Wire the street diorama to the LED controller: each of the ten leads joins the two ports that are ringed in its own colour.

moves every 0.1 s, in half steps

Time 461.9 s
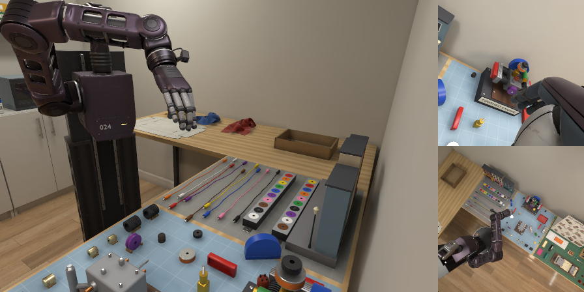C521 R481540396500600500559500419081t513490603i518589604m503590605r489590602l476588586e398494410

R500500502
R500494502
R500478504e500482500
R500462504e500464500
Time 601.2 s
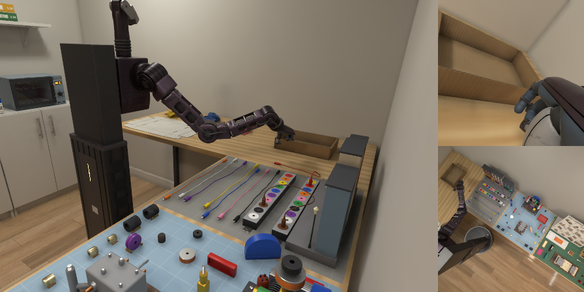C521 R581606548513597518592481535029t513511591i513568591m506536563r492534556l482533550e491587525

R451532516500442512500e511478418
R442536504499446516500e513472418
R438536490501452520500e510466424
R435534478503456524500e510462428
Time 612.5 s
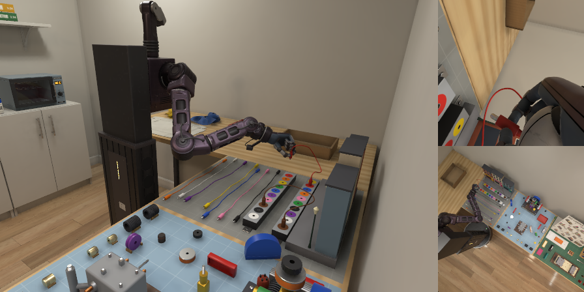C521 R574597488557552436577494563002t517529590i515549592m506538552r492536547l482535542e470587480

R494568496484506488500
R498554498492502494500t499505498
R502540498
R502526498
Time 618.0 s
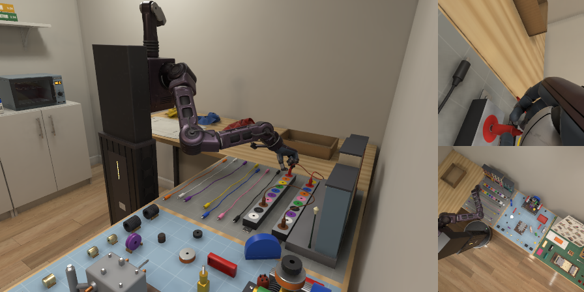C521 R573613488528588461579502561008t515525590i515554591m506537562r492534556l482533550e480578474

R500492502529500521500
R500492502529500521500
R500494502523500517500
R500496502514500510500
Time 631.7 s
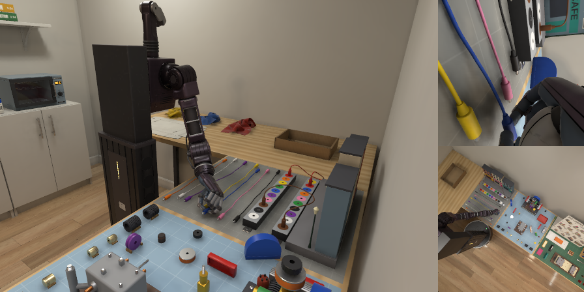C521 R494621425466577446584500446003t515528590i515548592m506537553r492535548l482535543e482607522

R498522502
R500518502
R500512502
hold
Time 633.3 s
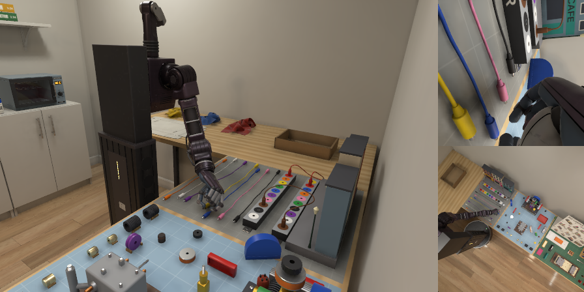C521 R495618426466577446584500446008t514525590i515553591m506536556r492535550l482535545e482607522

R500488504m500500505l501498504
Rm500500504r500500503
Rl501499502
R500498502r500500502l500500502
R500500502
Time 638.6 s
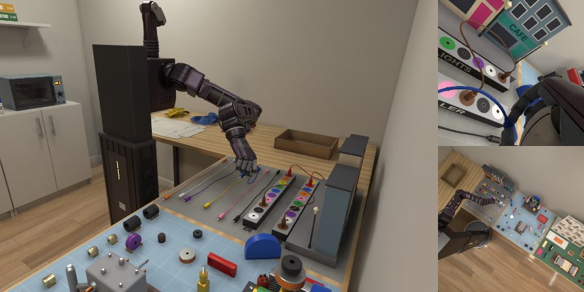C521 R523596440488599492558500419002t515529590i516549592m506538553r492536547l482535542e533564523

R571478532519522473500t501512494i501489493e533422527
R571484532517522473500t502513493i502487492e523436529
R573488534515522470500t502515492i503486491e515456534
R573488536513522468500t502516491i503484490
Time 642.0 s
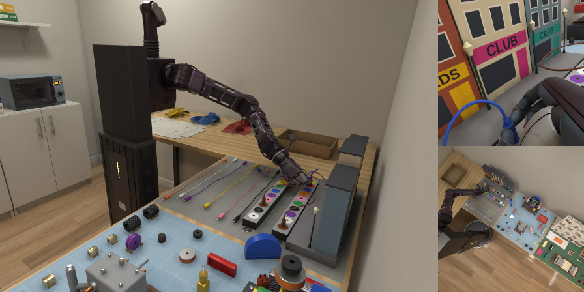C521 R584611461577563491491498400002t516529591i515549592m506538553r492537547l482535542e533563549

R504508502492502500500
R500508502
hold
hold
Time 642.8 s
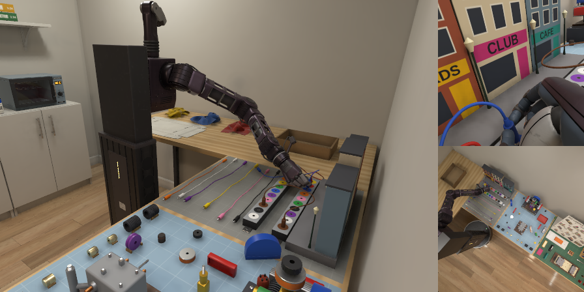C521 R584613461577563489490495401002t514529590i515549592m506538553r492537547l482535542e532566549

hold
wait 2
R498500502
hold
R498502502
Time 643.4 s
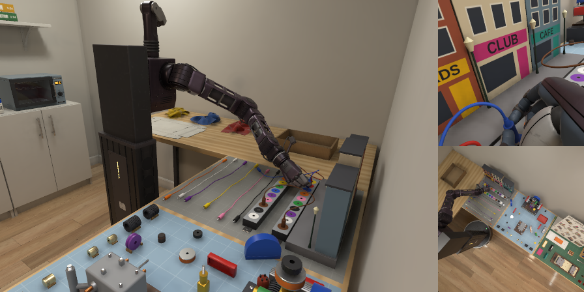C521 R584613461577563489490495401002t514529590i515549592m506538553r492537547l482535542e532566549

R498502502
R498504502
R498504502
R500504502t501508496i502492495
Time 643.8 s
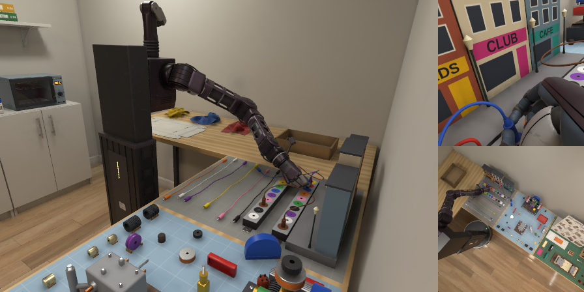C521 R584614462577563489490495401002t514529590i515549592m506538553r492537547l482535542e531567549

Rt501510495i502490494
R500504500t501512494i502489493
R496504500t501513493i502487493
Rt502515492i503486492
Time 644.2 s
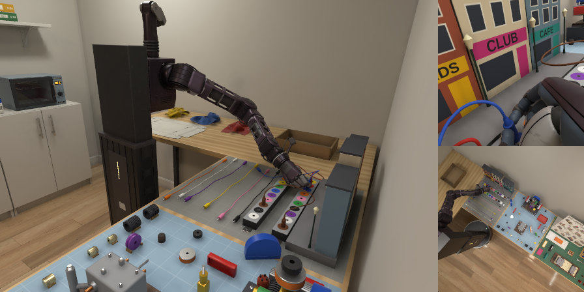C521 R584614461577562489490495401002t515529590i515549591m506538553r492537547l482535542e531567549

R500506502t501517490i503485490
hold
hold
R498502502t500516491
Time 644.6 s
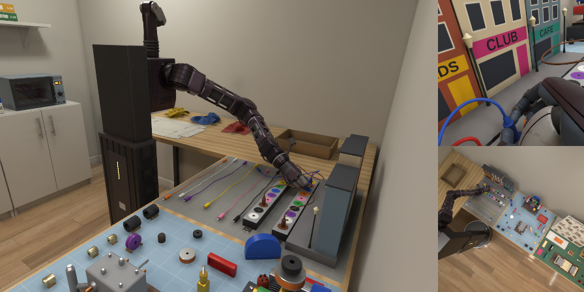C521 R584614461577563489490495401002t516530590i516549591m506538553r492537547l482535542e531567549

hold
hold
R500502502
R502502502
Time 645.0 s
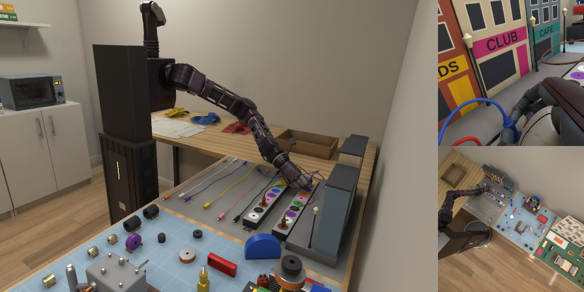C521 R584614461577563489490495401002t516530590i516549591m506538553r492537547l482535542e531567549

hold
hold
R498502502
R498502500
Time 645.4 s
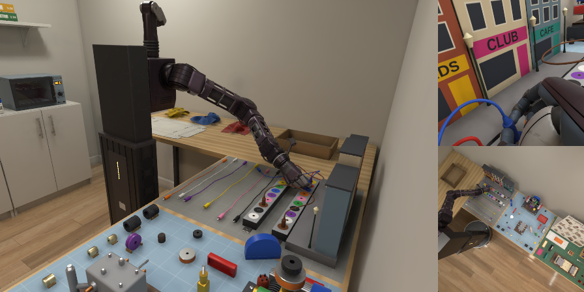C521 R585614461577563489490495401002t516530590i516549591m506538553r492537547l482535542e531567549

hold
R498502502
hold
hold
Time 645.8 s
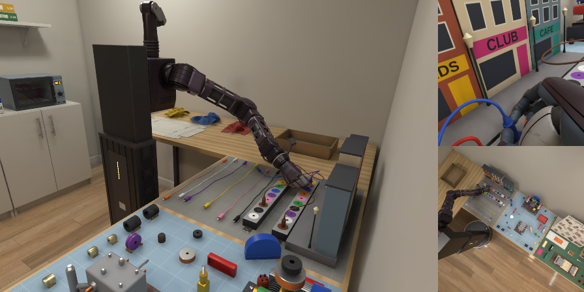C521 R584614461577563489490495401002t516530590i516549591m506538553r492537547l482535542e531567549

R500502502
hold
hold
R500502504
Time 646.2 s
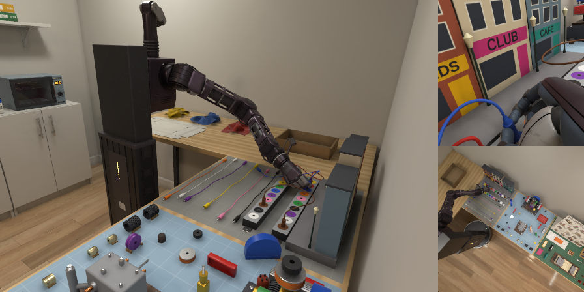C521 R585614461577563489490495401002t516530590i516549591m506538553r492537547l482535542e531567549

R500504502
R500504500
hold
hold
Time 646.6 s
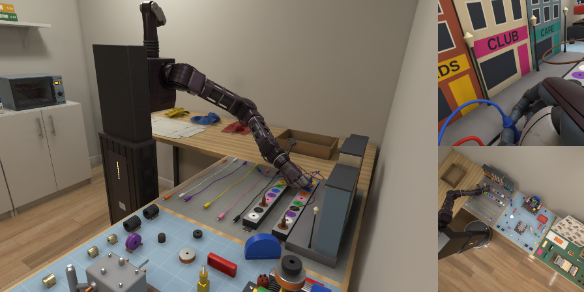C521 R585614461577563489490495401002t516530590i516549591m506538553r492537547l482535542e531567549

R498502502
hold
hold
R494502502500500502500
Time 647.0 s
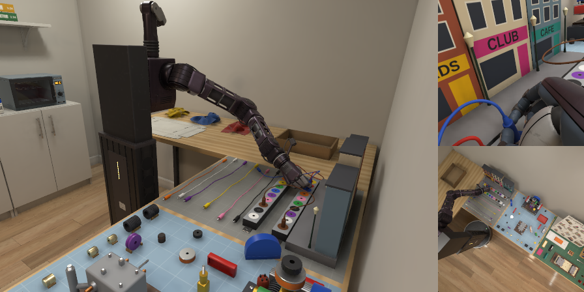C521 R585614461577563489490495401002t516530590i516549591m506538553r492537547l482535542e531567549

R490504502
R492506502502500506500
R496508502502500508500
R498508502502500510500
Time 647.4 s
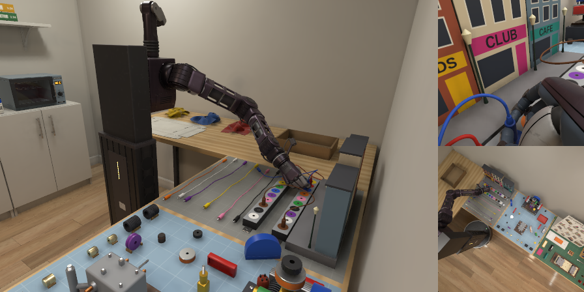C521 R584615461574566489490495401001t516530590i516549591m506538553r492537547l482535542e532565549

R498510504502498512500
hold
R500508504500500504500
hold
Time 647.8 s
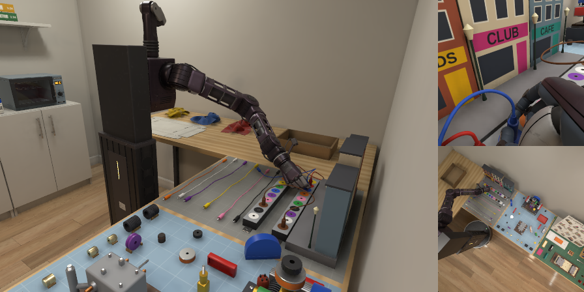C521 R583616461571569489490495401000t516531590i516549591m506538553r492537547l482535542e533563548

hold
hold
R500502504t499511494i502488493
R500500502t499504498i500495498
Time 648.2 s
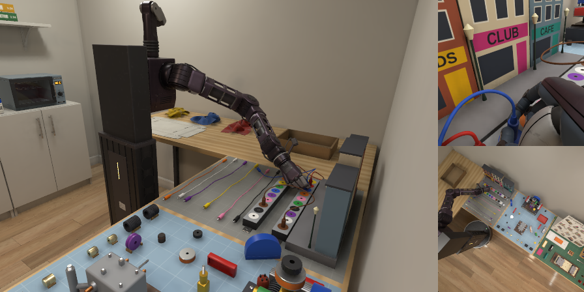C521 R583615461571569489490495401001t516530590i515549591m506538553r492537547l482535542e533563548

R500498502502500504500t500499500i500501500
R498496504502500512500t500497500i500503500
R498492502503502522500i500503500
R498488500505504530500t500498500
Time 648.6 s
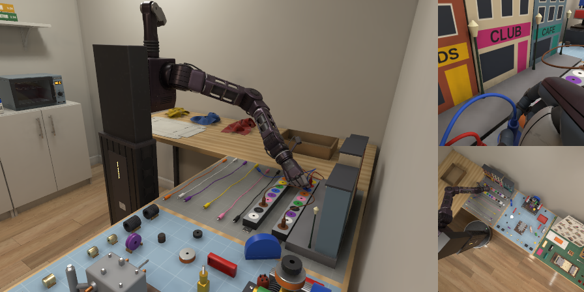C521 R583615462562578490490496401005t516528590i515552591m506538553r492537547l482535542e536556547

R498488500507504534500i500501500
R496488500507502536500t500499500i500501500m500499504r500500503l500500502
R496486498507502536500t499498500m500500505r500498505l501498503
R498486498507502534500t499498501m500500505r500498506l501498505
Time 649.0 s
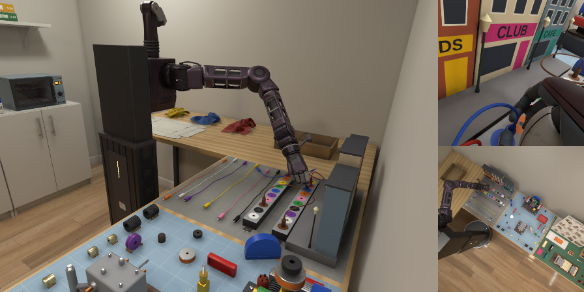C521 R582613461540591493488498401007t516526590i515553591m506538557r492535550l482534545e541532533

R500488500507500534500m500500505r500499503l500499503
R498490502507500534500r500500502l500500502
R498492502505502526500i499501500m500499504r500500502l500500501
R498494504503502518500l501499502
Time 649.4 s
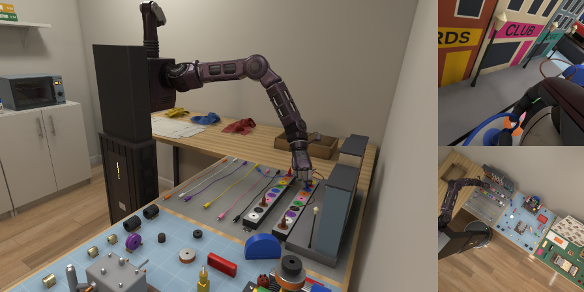C521 R582611461519598497487500401008t515525591i515554591m506537562r492535554l482533548e536519512

Rl500500501
Rl500500502
Rr500499501
R498498500
Rt499505500i500495500
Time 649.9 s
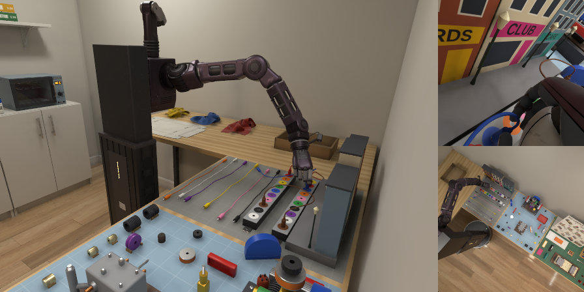C521 R582611461517598498487500401008t515525591i515554591m506537562r492534555l482533550e536519510

R498498502
Ri501495500
Ri500495500
Rt500502500i500495500
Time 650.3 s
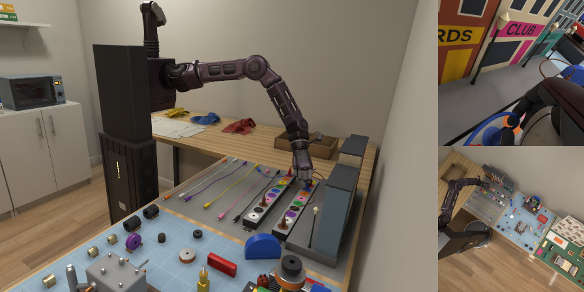C521 R582611461517598498487500401000t514530591i515548592m506537562r492534555l482533550e536519510

Ri500495500
Rt500503500i500495500
Rt500501499i500498499
Rt501505497i501495497m500500499r500500499l500500499
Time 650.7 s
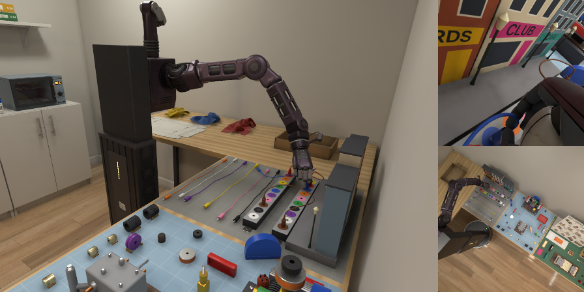C521 R581611461517598498487500401000t514530591i516545593m506537562r492534555l482533550e536519510

Rt501508496i502492495m500500497r500500497l501500498
Rt501509496i502491495
R498500502m500500497l501501498
Rt501509495m500500497r500500498l501500498
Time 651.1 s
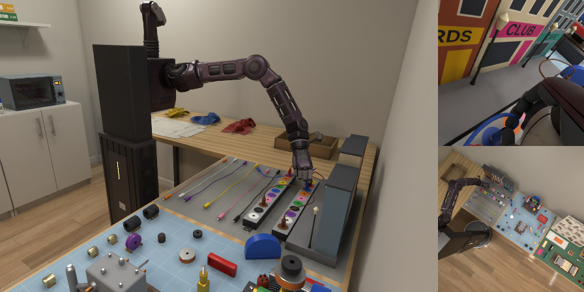C521 R581611461517598498487500401000t514530591i516545592m506537559r492534553l483533548e536519510

Rr500500498
Rm500500497r500500498l500500498
hold
Rm500500497r500500498l500500498
hold
R500504502
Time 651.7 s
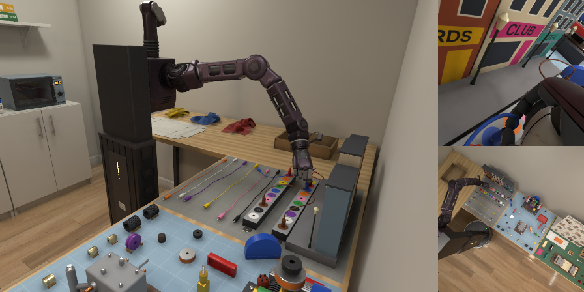C521 R582611461517598498487500401000t514530591i516545592m506537554r492533549l482533544e536519510

R502508500m500501498r500501498l500501499
R502516500
R502524500
R500528500
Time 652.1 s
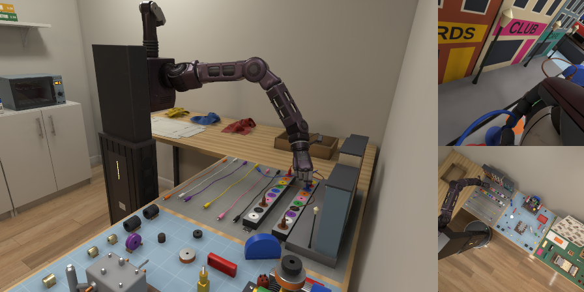C521 R582612461518598497487499401000t515529590i516545591m506538552r492534548l482534544e536522510

R498530500
R500526498r499501499l500501499
hold
hold
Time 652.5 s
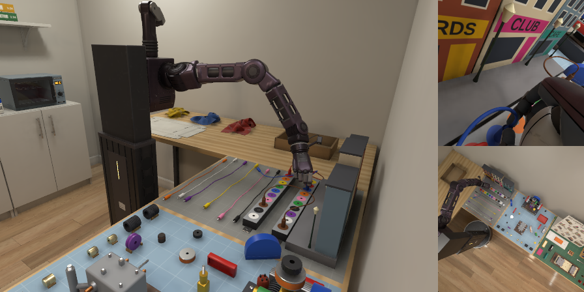C521 R582614461518598497487499401000t515529589i516546591m506538552r491535547l482535543e536523509

R500512502502500502500t501510498i502491497r500501500
R500500502t500506499i501495498m500499502r500500501l500500501
R498494502t499500501i499502500m500498506r500499505l501499505
R492486502t499495501i496508500m499500507r500497505l500499504
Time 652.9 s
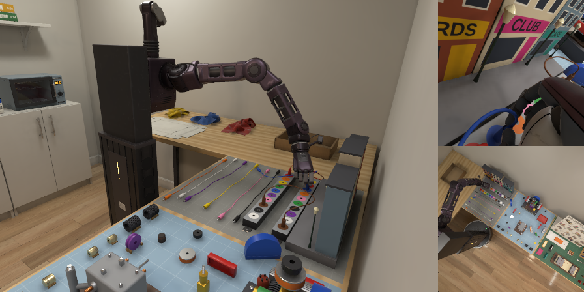C521 R582613461517599498488500401000t514530590i517546591m506537555r491535549l482534544e536522509

R478468503500496502500t501494500i498509500m499501506r500499506l501498505
R464448507500492502500t500495500m500500505l500499503
R460426509500486506500t500498500i499503500m500500502r500501503
R462412513500480510500m500499502l500500501
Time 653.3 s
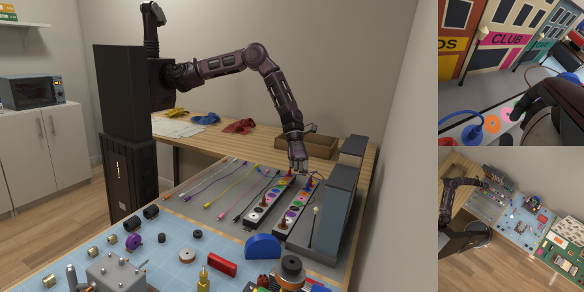C521 R575601462514599500495500400009t514524590i515555591m505537562r492534555l482533549e535510514

R449420528500474512500m500500501r500500501
R430438548498470512500
R420456564498470510500
R418472567498472510500
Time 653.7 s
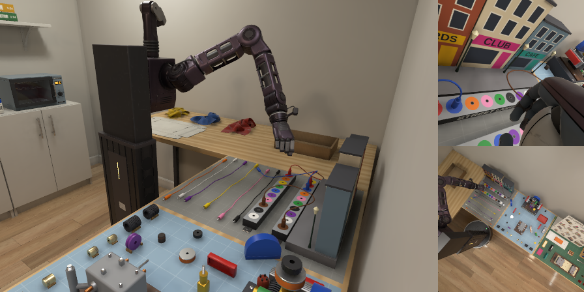C521 R561589473507600501516500401009t514524590i515555591m505537562r492534555l482533550e531495530

R434486556500478508500
R455494539500486506500
R475498517
R490500506500498502500
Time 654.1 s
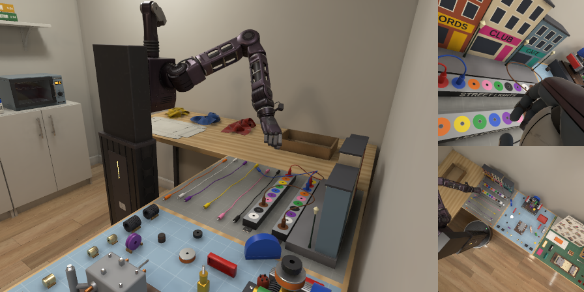C521 R553587480504600501525500403009t514524590i515555591m505537563r492534555l482533550e531497548

hold
hold
hold
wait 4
R500500502
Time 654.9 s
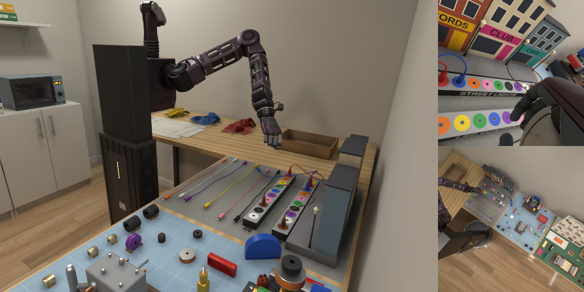C521 R553587480503600501525500403009t514524590i515555591m505537563r492534555l482533550e531497548

R506502502502498496500
R516500503504496490500
R528498503505494482500e508516502
R544494503503490476500e508516500
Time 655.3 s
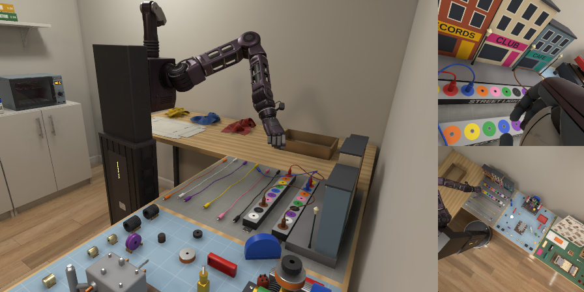C521 R557587480510599503528500404009t514524590i515555591m505537563r492534555l482533550e532499549

R558486500501486468500e510522498
R568474494495482460500e510524500
R576458486488480452500e512528500
R579440480478478447500e512530500
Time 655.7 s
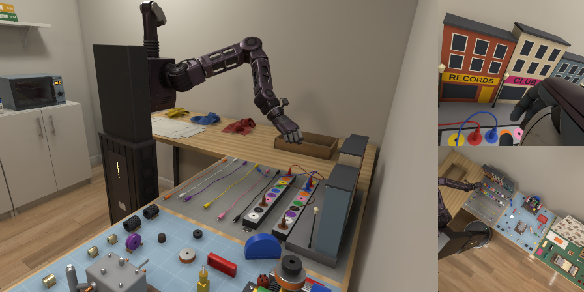C521 R572582479537593503538488408009t514524590i515555591m505537563r492534555l482533550e534504549

R573424474466478445500e512532500
R563410472456482445500e512536500
R551398472448486446500e510532500
R533398475445492452500e510532498
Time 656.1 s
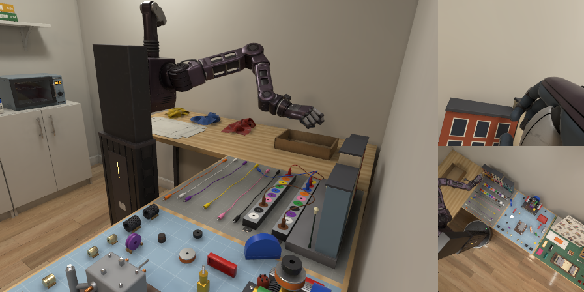C521 R588561471572567482536442427009t514524590i515555591m505537563r492534555l482533550e536510549

R517402479447496456500e508526498
R505412484451500462500e506522496
R498430488459502471500e506522496
R496450494471504479500e504514496
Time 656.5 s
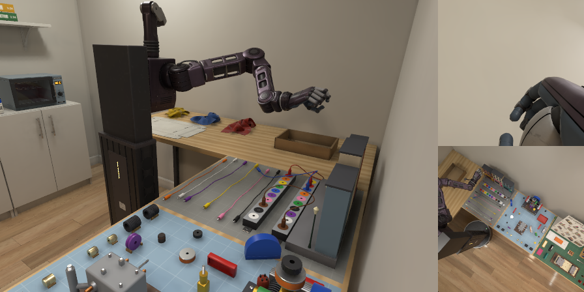C521 R590544468584542466521416449009t514524590i515555591m505537563r492534555l482533550e537514549

R496474498484502488500
R496490500494502494500
R496496500
hold
hold
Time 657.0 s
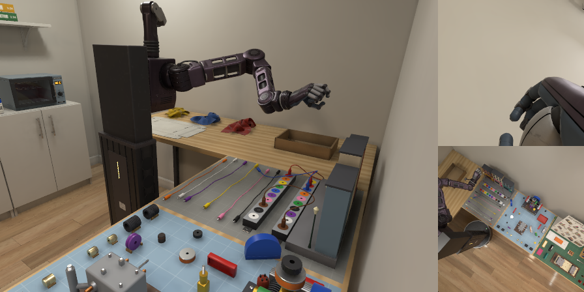C521 R590541467586534462515412455009t514524590i515555591m505537563r492534555l482533550e537515549

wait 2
R498496500498500500500
R496492498496498498500e504518502
R496490498494498496500e506530504
R496488498492498496500e506536506
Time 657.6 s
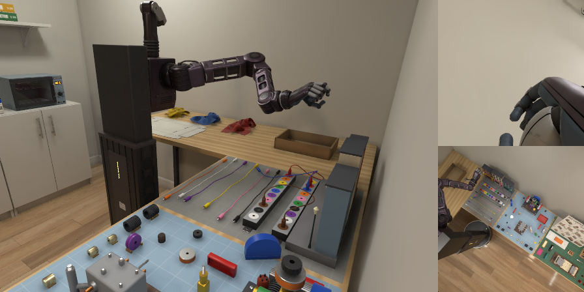C521 R589539467587532462514410458009t514524590i515555591m505537563r492534555l482533550e538518550

R496484500490498496500e504538510
R498480500488498496500e504548506
R498476502486496494500e504550506
R500474508486492494500e502560506
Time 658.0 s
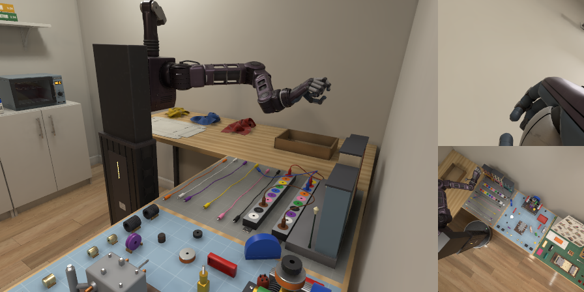C521 R589535467588526461512407465009t514524590i515555591m505537563r492534555l482533550e539527552

R502474512484490494500e498570508
R503474518482488493500e496578504
R505474526482484493500e492582500
R507478534482482493500e488588494
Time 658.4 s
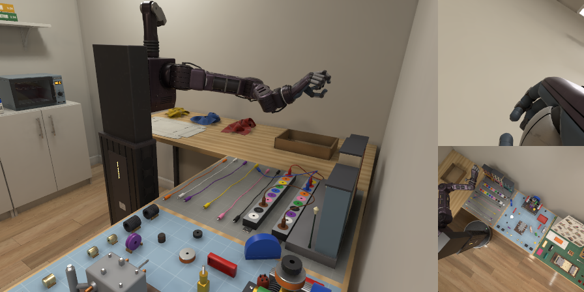C521 R591529471593517468511403480009t514524590i515555591m505537563r492534555l482533550e538543553

R511480542482478495500e484586488
R512488550482474497500e479592479
R514498558482470501500e471596473
R514510564484466505500e465594463
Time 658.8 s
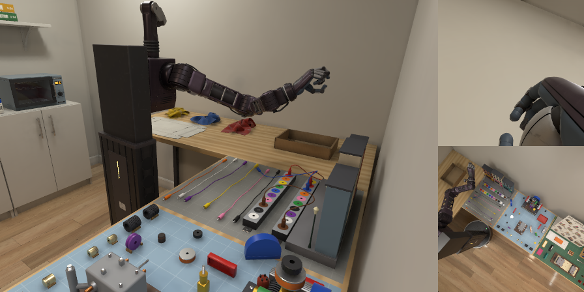C521 R594528483598514486514401495009t514524590i515555591m505537563r492534555l482533550e533563550

R514522568486464510500e459592455
R512534570488462514500e454586449
R508548574489460518500e446582440
R504564574491460524500e440578434
